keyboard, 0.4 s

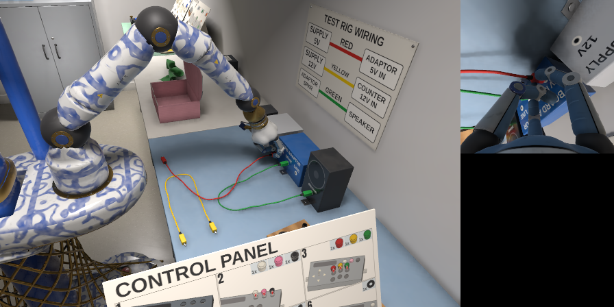R 177 621 844, 44 89 15, 83 -46 31, 16, tips 0 24 113, 11 -2 141, -12 -3 140. Base. Camera 669, 2 60 80, 100 -4 0

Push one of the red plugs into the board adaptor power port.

> d5 f1 w2 z2
